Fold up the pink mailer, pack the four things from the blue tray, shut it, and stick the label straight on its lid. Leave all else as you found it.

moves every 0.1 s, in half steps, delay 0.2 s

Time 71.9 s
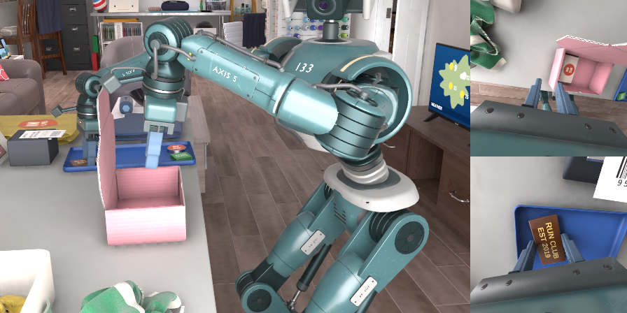C519 R393620593491599495454500589049e457550639 L462575461479596518484479597029e540550432

hold
R499502501500500500497
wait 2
R500476500
R506450498
R531436483500504500500
R558438469500510500500
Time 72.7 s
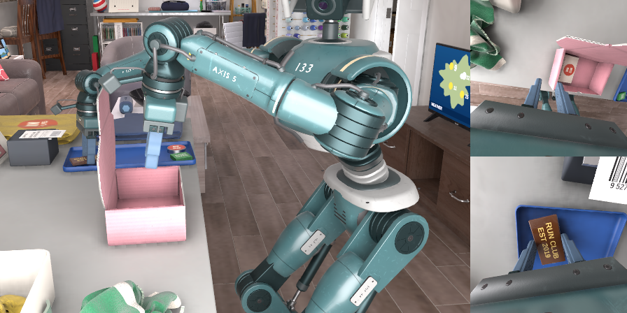C519 R394617593491599495454500589049e457549640 L461575461480596518484479597029e540550432

R580448458500514500500
R596462452500518500500
R604468448500518500500e514466509
R605468447500518497500e510464499
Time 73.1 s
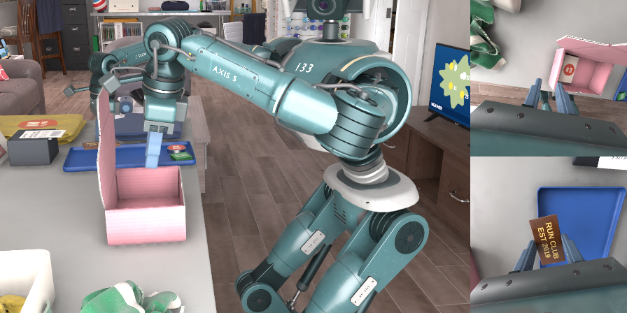C519 R408604585490599496461500592049e460542644 L461575461480596518484479597029e540550432

R605468447500518497500e506468492
R602470444500518500500e502468482
R590476436500516500500e496468463
R572480425500512497500e489472440
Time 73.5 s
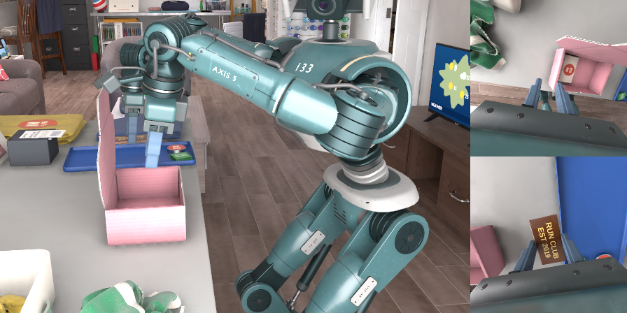C519 R431597573489599498475500597049e463534645 L461575461480596518485479597029e540550432

R547490405500508497500e481478412
R522500389e479488393
R513504379e484496383
R513504379e491504382
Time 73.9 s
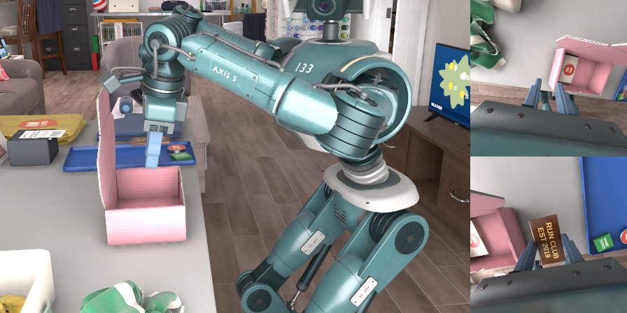C519 R444594551489599499483499598049e459527625 L461575461479596518484479597029e540550432

R511502377499502501500e501506381
R510504379e510512382
R510504379e520518384
R511504380e530522383
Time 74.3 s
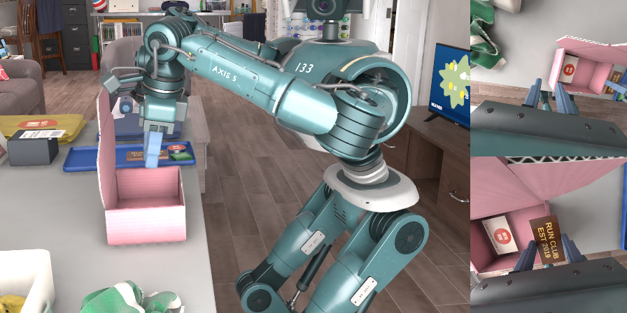C519 R447595524490599499484499599049e459529598 L461575461480596517484479597029e540550432

R510506382499500501500
R509514390
R506546422
R501574459499500501500
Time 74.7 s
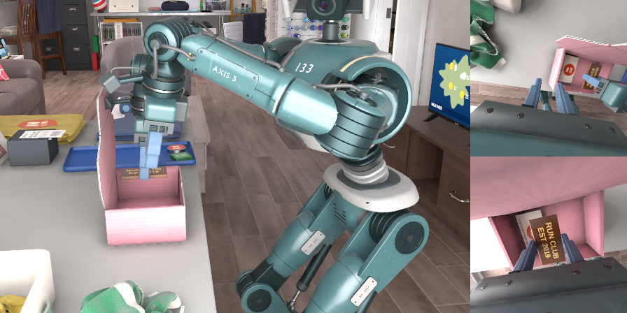C519 R450597498490599499484499599049e468536573 L462575461480596518484479597029e540550432

R497578484
R499564496
R497544500
R500530500
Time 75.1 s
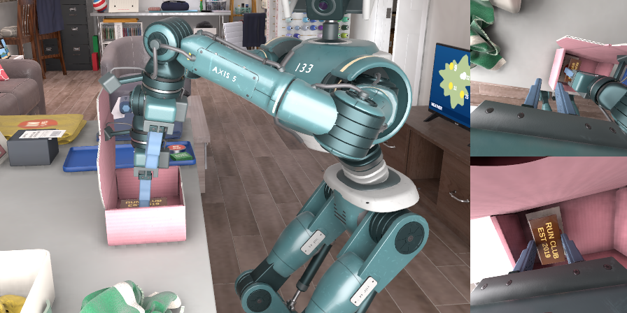C519 R450612493490599499484499599049e470545566 L461575461480596518484479597029e540550432

R499516501
R500508500500500500509
hold
hold
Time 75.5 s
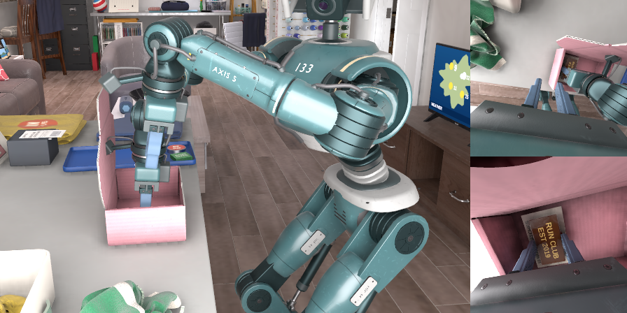C519 R450617493490599499484500599052e469548566 L461575461479596518484479597029e540550432

hold
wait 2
R500476500
R499450501
R498422507
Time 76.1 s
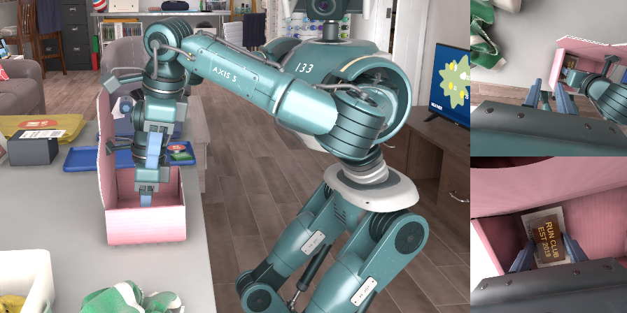C519 R450615493490599499484500599058e470547566 L461575461480596518484479597029e540550432

R499406520500500500513
R496424552
R494456586e464448589
R491480613e459454614
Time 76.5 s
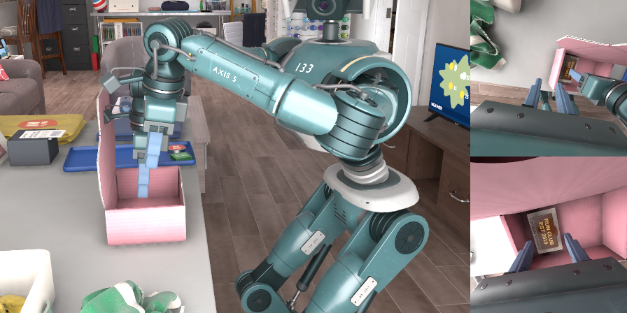C519 R450597498489599499484500599070e467536573 L462575461479596518485479597029e540550432

R493492627
R492498633
R492500633
R492500630
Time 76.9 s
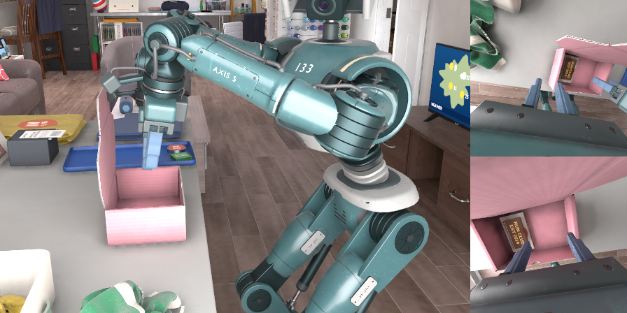C519 R448594525489599498484500599071e459528600 L461575461479596518485479597029e540550432

R493500621e505494616
R494500596e510496590
R496500565e508502560
R497502532e504502529
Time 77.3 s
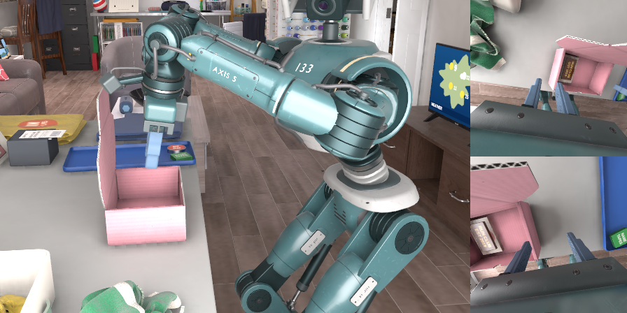C519 R447594548488599498484500599071e459527621 L461575461480596518485479597029e540550432

R498502510501500499500
hold
hold
hold
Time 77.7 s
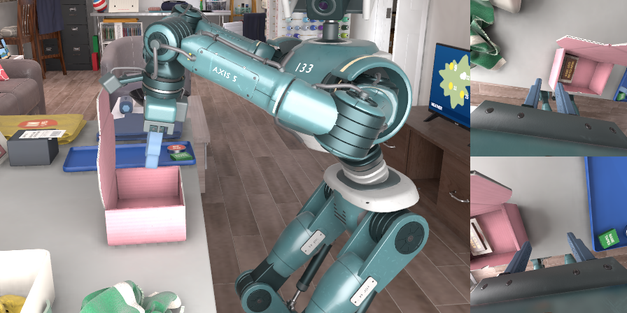C519 R446594554489599498484500599071e460527629 L462575461480596518484479597029e540550432

hold
hold
R499502501
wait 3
B499502499
B497508498
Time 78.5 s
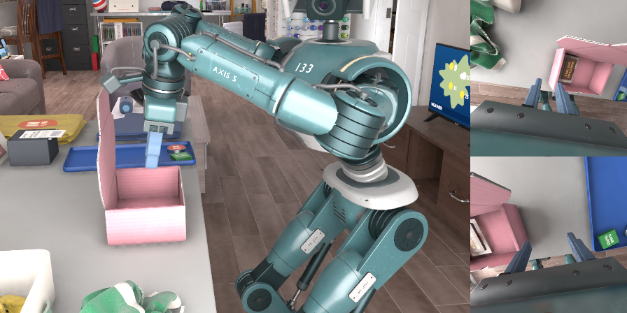C519 R446594555489599499484500599071e460527629 L461575461480596518484479597029e540550432

B495515495
B493522493
B491528492
B491531491
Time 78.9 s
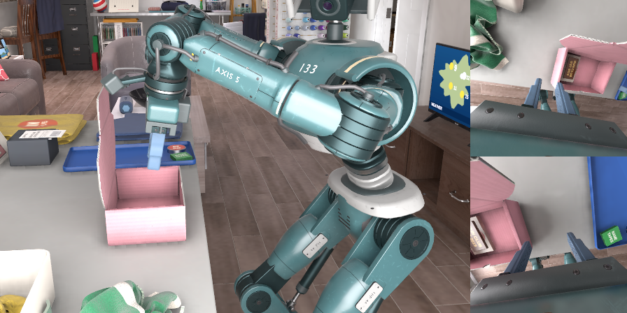C519 R449594552489599499485500599071e463527627 L463575458480596518486479597029e541550430

B491530490
B491528491
B492523493
B495517495
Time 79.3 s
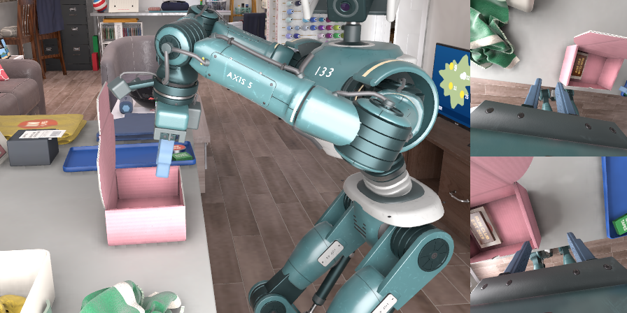C519 R457594543489599499488500599071e475527617 L469575449480596518489479597029e546550417

B497508497
hold
hold
hold
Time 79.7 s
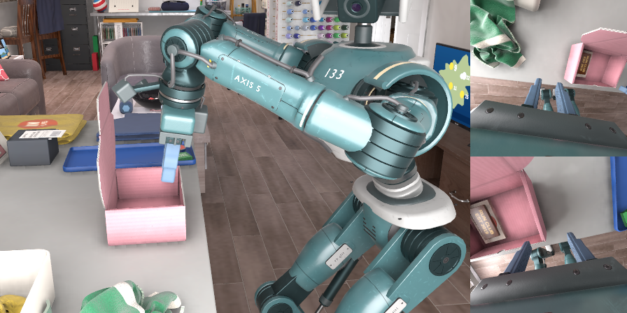C519 R460594540489599499489500599071e479527613 L471575446480596519490479597029e548550413

hold
hold
hold
R497502524
R494506551
